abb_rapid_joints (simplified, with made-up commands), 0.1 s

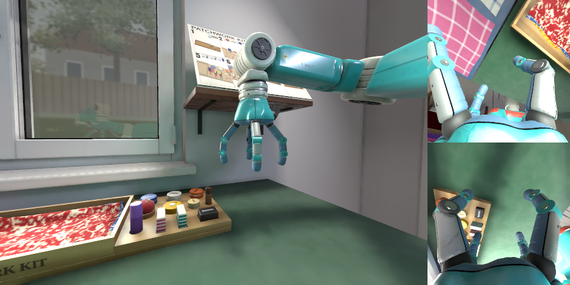R joints 77 84 -51 129 -73 96 109, 353 -302 940, 0 0 -100, -72 69 0, 105, tips 0 -60 123, 59 0 123, 0 59 123, -59 0 123. L joints 88 67 -58 108 -77 102 35, 441 251 968, 0 1 -100, 88 -47 0, 67, tips 0 40 124, 96 0 109, 0 -40 123, -96 0 109. Torso joints 328. Base. Head -36 2. Camera 152 -53 988, 81 -59 -4, -59 -81 0
T_ROB_R: MoveAbsJ [77.0,84.2,-51.5,129.4,-73.2,96.2,108.9], v10, fine, tool0;
T_ROB_R: g_MoveTo 104.9;
T_ROB_R: Set_thumb [0.0,-59.5,123.0];
T_ROB_R: Set_index [59.1,0.0,123.1];
T_ROB_R: Set_middle [0.0,58.8,123.4];
T_ROB_R: Set_ring [-59.4,0.0,123.1];
T_ROB_L: MoveAbsJ [88.2,66.7,-58.4,108.0,-77.0,102.0,34.8], v10, fine, tool0;
T_ROB_L: g_MoveTo 66.5;
T_ROB_L: Set_thumb [0.0,39.9,123.5];
T_ROB_L: Set_index [95.9,0.0,108.8];
T_ROB_L: Set_middle [0.0,-40.0,123.3];
T_ROB_L: Set_ring [-96.3,0.0,108.6];
Set_torso [328.4];
Set_base [0.0,0.0,0.0];
Set_head [-35.9,2.0];

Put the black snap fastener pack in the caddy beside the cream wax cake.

T_ROB_R: MoveAbsJ [77.0,87.4,-50.5,129.8,-71.3,96.4,110.3], v150, fine, tool0;
T_ROB_R: g_MoveTo 105.2;
T_ROB_R: Set_thumb [0.0,-59.7,122.9];
T_ROB_R: Set_index [59.1,0.0,122.8];
T_ROB_R: Set_middle [0.0,59.2,123.4];
T_ROB_R: Set_ring [-59.7,0.0,123.0];
T_ROB_L: g_MoveTo 66.2;
T_ROB_L: Set_thumb [0.0,40.0,123.5];
T_ROB_L: Set_index [96.1,0.0,108.6];
T_ROB_L: Set_middle [0.0,-40.1,123.2];
T_ROB_L: Set_ring [-95.8,0.0,108.4];
